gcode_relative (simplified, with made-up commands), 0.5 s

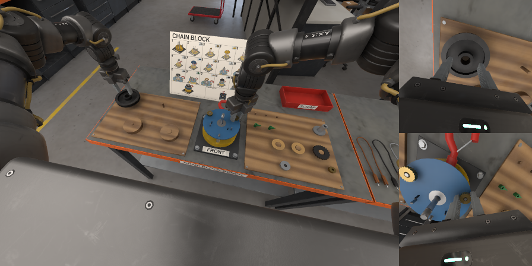R 515 -69 101, 0 0 -100, 61 -79 0, 24. L 599 507 74, -1 0 -100, -3 -100 0, 58. Base. Camera 117 13 588, 51 10 -86, 19 -98 0

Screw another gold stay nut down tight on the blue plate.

T1 G91 G1 X0.0 Y0.0 Z0.0 A0.0 B0.0 C-59.9 S14.4
